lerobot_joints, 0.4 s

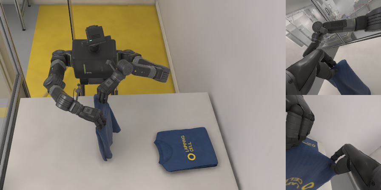R joints 115 3 -53 29 106 -72 -41, 676 48 1150, 15 43 -89, 29 84 46, 3, tips 18 34 125, 22 53 126, 9 53 128, -13 48 122, -28 49 110. L joints 122 37 -68 96 98 -69 17, 514 42 1151, 18 -23 -96, -61 74 -29, 2, tips 14 -34 124, 22 -52 126, 3 -51 126, -13 -49 122, -27 -49 109. Torso joints 169. Base. Camera 1600 71 2465, -64 12 -76, 9 99 8
{"right_j1.pos": 115.0, "right_j2.pos": 2.5, "right_j3.pos": -52.7, "right_j4.pos": 29.4, "right_j5.pos": 106.1, "right_j6.pos": -71.8, "right_j7.pos": -41.3, "right_grip.pos": 3, "right_thumb_x.pos": 17.8, "right_thumb_y.pos": 34.3, "right_thumb_z.pos": 124.8, "right_index_x.pos": 21.9, "right_index_y.pos": 52.7, "right_index_z.pos": 126.4, "right_middle_x.pos": 9.1, "right_middle_y.pos": 52.7, "right_middle_z.pos": 127.6, "right_ring_x.pos": -13.0, "right_ring_y.pos": 48.0, "right_ring_z.pos": 122.3, "right_little_x.pos": -28.0, "right_little_y.pos": 49.1, "right_little_z.pos": 109.6, "left_j1.pos": 122.1, "left_j2.pos": 36.8, "left_j3.pos": -68.4, "left_j4.pos": 95.8, "left_j5.pos": 98.0, "left_j6.pos": -69.0, "left_j7.pos": 16.8, "left_grip.pos": 3, "left_thumb_x.pos": 13.9, "left_thumb_y.pos": -34.2, "left_thumb_z.pos": 124.3, "left_index_x.pos": 21.9, "left_index_y.pos": -51.9, "left_index_z.pos": 126.1, "left_middle_x.pos": 3.4, "left_middle_y.pos": -51.5, "left_middle_z.pos": 125.7, "left_ring_x.pos": -12.6, "left_ring_y.pos": -49.3, "left_ring_z.pos": 121.8, "left_little_x.pos": -27.4, "left_little_y.pos": -49.1, "left_little_z.pos": 109.1, "t1.pos": 169.0, "forward.pos": 0.0, "left.pos": 0.0, "turn_left.pos": 0.0}

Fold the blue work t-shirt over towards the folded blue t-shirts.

{"right_j1.pos": 119.1, "right_j2.pos": -0.5, "right_j3.pos": -51.0, "right_j4.pos": 20.9, "right_j5.pos": 107.2, "right_j6.pos": -73.2, "right_j7.pos": -44.5, "right_grip.pos": 0, "right_thumb_x.pos": 19.6, "right_thumb_y.pos": 70.4, "right_thumb_z.pos": 107.7, "right_index_x.pos": 18.8, "right_index_y.pos": 29.5, "right_index_z.pos": 115.6, "right_middle_x.pos": 5.0, "right_middle_y.pos": 39.0, "right_middle_z.pos": 120.0, "right_ring_x.pos": -12.8, "right_ring_y.pos": 47.4, "right_ring_z.pos": 121.9, "right_little_x.pos": -27.6, "right_little_y.pos": 49.5, "right_little_z.pos": 109.5, "left_j1.pos": 124.4, "left_j2.pos": 36.0, "left_j3.pos": -67.2, "left_j4.pos": 93.4, "left_j5.pos": 98.5, "left_j6.pos": -69.9, "left_j7.pos": 17.3, "left_grip.pos": 0, "left_thumb_x.pos": 19.1, "left_thumb_y.pos": -69.5, "left_thumb_z.pos": 107.5, "left_index_x.pos": 18.5, "left_index_y.pos": -30.6, "left_index_z.pos": 116.2, "left_middle_x.pos": 4.7, "left_middle_y.pos": -40.8, "left_middle_z.pos": 119.8, "left_ring_x.pos": -11.5, "left_ring_y.pos": -44.8, "left_ring_z.pos": 120.0, "left_little_x.pos": -27.4, "left_little_y.pos": -49.7, "left_little_z.pos": 109.2, "t1.pos": 168.1, "forward.pos": 0.0, "left.pos": 0.0, "turn_left.pos": 0.0}
